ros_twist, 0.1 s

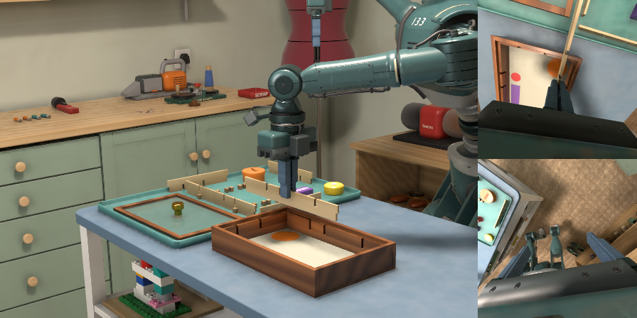R 355 -217 322, 0 0 -100, 0 -100 0, 110. L 430 497 99, 1 -1 -100, -75 -66 0, 3. Base. Camera 412 1850 495, 8 -97 -24, -100 -7 -3

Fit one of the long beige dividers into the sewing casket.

right_twist: {linear: {x: 0.000, y: 0.000, z: 0.000}, angular: {x: 0.00, y: 0.00, z: 0.00}}
right_gripper: {position: 0.110}
left_twist: {linear: {x: -0.087, y: 0.235, z: 0.000}, angular: {x: 0.00, y: 0.00, z: 0.00}}
left_gripper: {position: 0.000}
cmd_vel: {linear: {x: 0.000, y: 0.000}, angular: {z: 0.00}}
